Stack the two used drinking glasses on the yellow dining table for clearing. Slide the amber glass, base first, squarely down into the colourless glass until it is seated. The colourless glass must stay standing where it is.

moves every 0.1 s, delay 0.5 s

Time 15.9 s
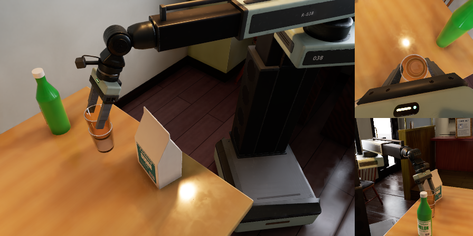C545 R437663407464591478447500585071e484603430

hold
hold
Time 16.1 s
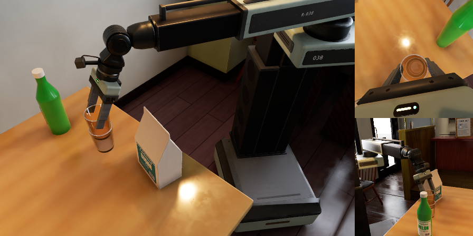C545 R437663407465591478447500585071e484602430

R500501500500500500539
hold
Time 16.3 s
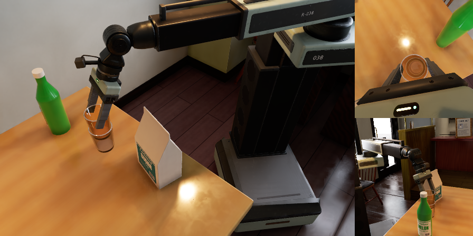C545 R437663407465591478447500585071e484602430

hold
hold
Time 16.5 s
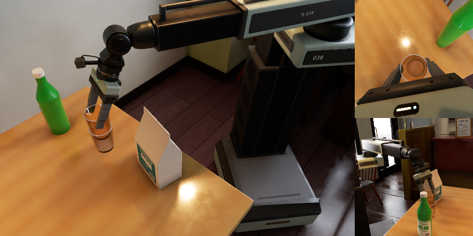C545 R437663407464591478447500585071e484602430

hold
hold
hold
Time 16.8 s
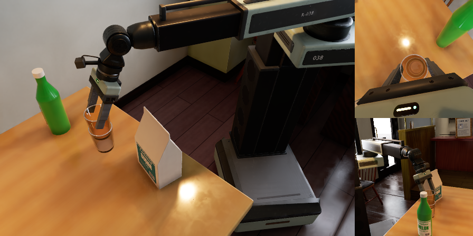C545 R437663407464591478447500585071e484602430

hold
R504500502
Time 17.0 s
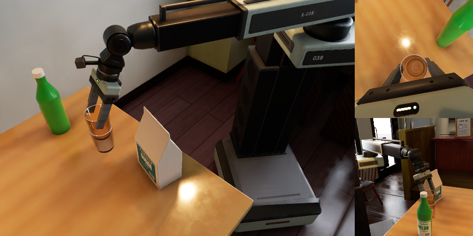C545 R437663407464591478447500585080e484602430

R511500507
R521499514
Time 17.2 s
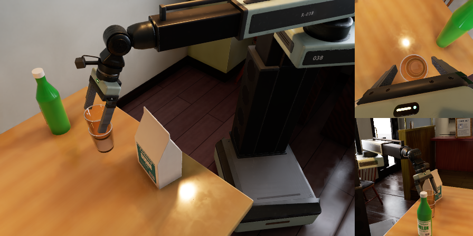C545 R437663407464591478447500585110e484602430

R532499521
R540500525
R543500527
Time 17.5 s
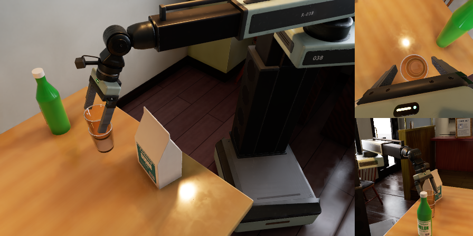C545 R437663407464591478447500585110e484602430

R539500524
R530500519
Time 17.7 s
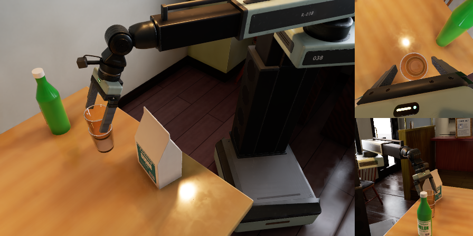C545 R439663408464591478447500585110e486602431

R519500512
R509501505
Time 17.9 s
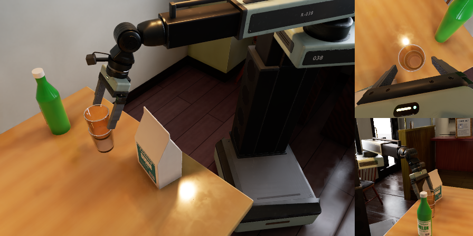C545 R446663412464591478447500585110e493602435

R502500501
hold
